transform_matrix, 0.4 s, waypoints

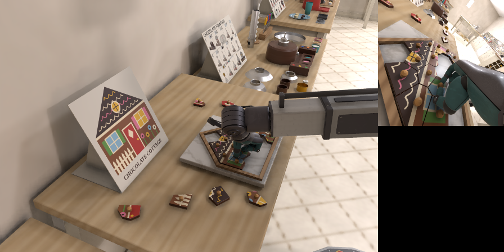R 522 271 27, 2 -1 -100, 7 -100 1, 0, tips 17 34 104, 19 60 104, 7 34 78, -7 30 70, -17 30 62. Base. Camera 29 1027 721, 59 -59 -55, -69 -72 4
matrix: 0.998 0.067 0.022 0.522 0.067 -0.998 -0.011 0.271 0.022 0.013 -1.000 0.027; gripper: 0.000; thumb: 0.017 0.034 0.104; index: 0.019 0.060 0.104; middle: 0.007 0.034 0.078; ring: -0.007 0.030 0.070; little: -0.017 0.030 0.062
base: 0.000 0.000 0.000

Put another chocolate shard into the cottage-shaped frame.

matrix: 0.998 0.067 0.022 0.522 0.067 -0.998 -0.011 0.271 0.021 0.013 -1.000 0.033; gripper: 0.013; thumb: 0.017 0.025 0.104; index: 0.017 0.070 0.106; middle: 0.007 0.035 0.084; ring: -0.009 0.031 0.073; little: -0.017 0.031 0.067
